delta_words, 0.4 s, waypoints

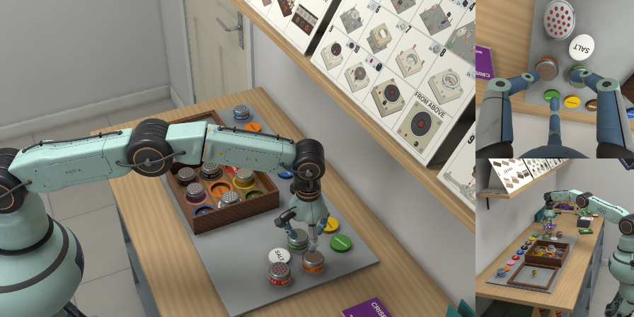R 125 1080 1028, 3 100 2, -15 -1 99, 55, tips 0 -35 146, 31 18 146, -30 17 146. Base. Camera 2052, -3 62 78, 100 5 0

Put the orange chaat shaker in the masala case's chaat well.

R right 13 down 11 near 11 tipaway 0 open 1t500500500i500500500m500500500 B500500500
